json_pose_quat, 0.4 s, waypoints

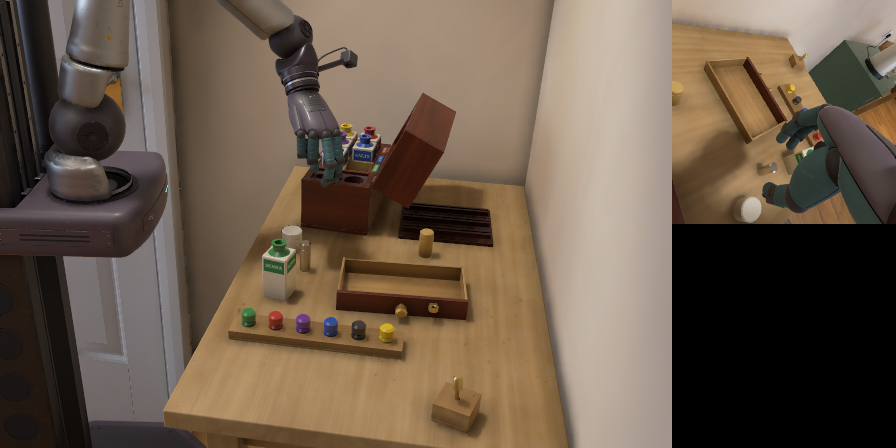R 434 65 166, 0 -2 -100, 42 -91 2, 49, tips 15 15 125, 24 78 125, 6 79 126, -10 40 66, -21 39 60. Base. Camera 443 -1122 667, 1 89 -45, 100 0 3
{"arm": {"position": [0.434, 0.065, 0.166], "rotation": [0.009, 0.977, 0.215, -0.004], "gripper": 0.049, "thumb": [0.015, 0.015, 0.125], "index": [0.024, 0.078, 0.125], "middle": [0.006, 0.079, 0.126], "ring": [-0.010, 0.040, 0.066], "little": [-0.021, 0.039, 0.060]}, "base": [0.000, 0.000, 0.000]}

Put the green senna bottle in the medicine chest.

{"arm": {"position": [0.370, -0.067, 0.128], "rotation": [0.003, 0.984, 0.177, -0.001], "index": [0.024, 0.079, 0.125], "little": [-0.021, 0.039, 0.059]}}
